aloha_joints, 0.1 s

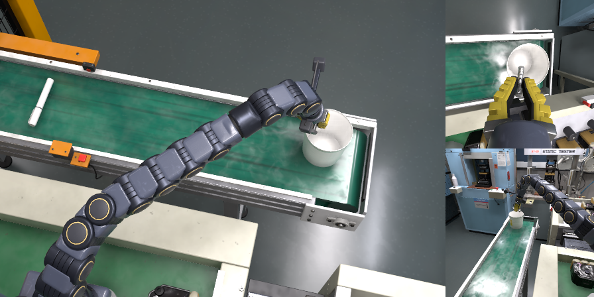R joints 17 23 15 1 -6 28 -39, 486 -408 169, 27 -21 -94, -17 -97 17, 4. Camera -125 -337 1252, 42 9 -90, 22 -98 0
[0.305, 0.409, 0.256, 0.015, -0.111, 0.488, -0.686, 0.04]

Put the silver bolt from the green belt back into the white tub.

[0.391, 0.453, 0.217, -0.032, -0.042, 0.496, -0.576, 0.00]
